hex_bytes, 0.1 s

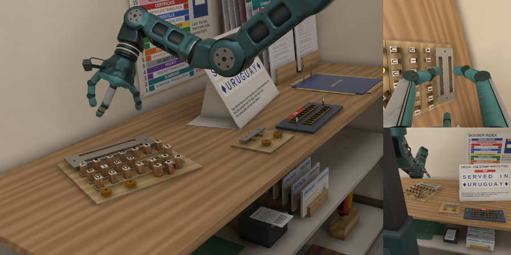R -266 342 1165, -54 83 17, -3 -22 97, 90, tips 0 -23 153, 20 12 152, -98 56 135. Base. Camera 519, -3 34 94, 100 8 0

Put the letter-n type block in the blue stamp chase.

82B7F584C80981863B63B800800800800800800800800800800800800
